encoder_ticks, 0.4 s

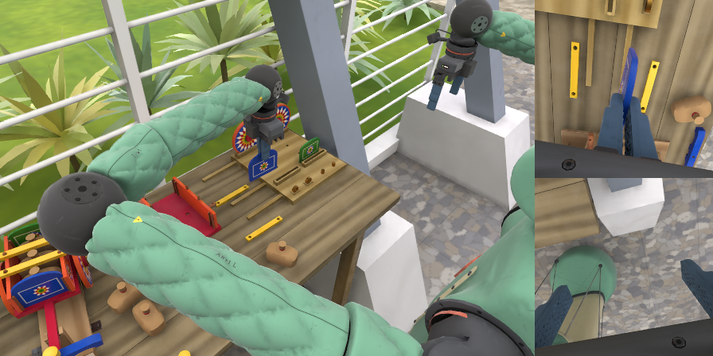R joints 128 86 -96 134 -65 110 -128, 450 -439 302, 0 0 -100, 0 -100 0, 110. L joints 108 29 -99 107 -75 85 -19, 701 -12 191, 1 -1 -100, -100 9 -1, 4. Torso joints 554. Base. Camera 103 526 833, 54 -50 -67, -68 -73 0
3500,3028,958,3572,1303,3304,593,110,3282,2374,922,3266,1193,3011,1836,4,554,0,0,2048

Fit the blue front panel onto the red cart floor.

3500,3028,958,3571,1303,3305,592,110,3309,2486,927,3320,1212,3050,1806,0,553,0,0,2048
